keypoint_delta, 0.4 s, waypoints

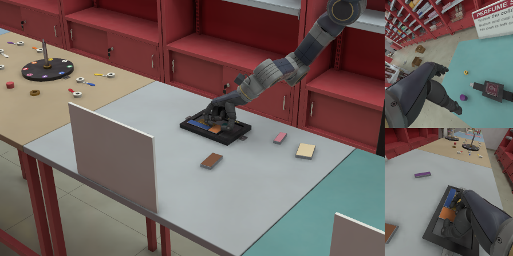R 56 859 1526, -28 88 -38, -78 2 63, 19, tips 17 23 107, 17 69 108, 7 45 62, -10 43 56, -22 42 51. L 715 606 1045, -2 100 -2, -12 2 99, 96, tips 15 12 123, 21 -106 124, 4 -106 125, -13 -107 122, -28 -104 102. Base. Camera 1695, -1 49 87, 100 2 0

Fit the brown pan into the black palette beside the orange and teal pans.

R495482477509502500500502504t500498500i500505500m500499509r500498504l501498505 L500500500 B500500500
